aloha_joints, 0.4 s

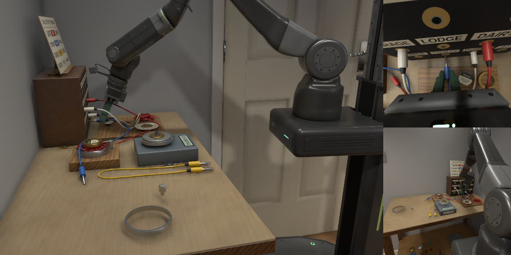R joints 11 62 61 15 34 -31, 751 -161 54, 41 7 -91, 16 -99 0, 13. Torso joints 484. Base. Camera 529 975 363, -7 -95 -30, -100 8 -1
[0.186, 1.079, 1.073, 0.262, 0.595, -0.535, 0.11, 0.484, 0.000, 0.000, 0.000]

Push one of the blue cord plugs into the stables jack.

[0.176, 1.110, 1.004, 0.242, 0.629, -0.504, 0.00, 0.484, 0.000, 0.000, 0.000]
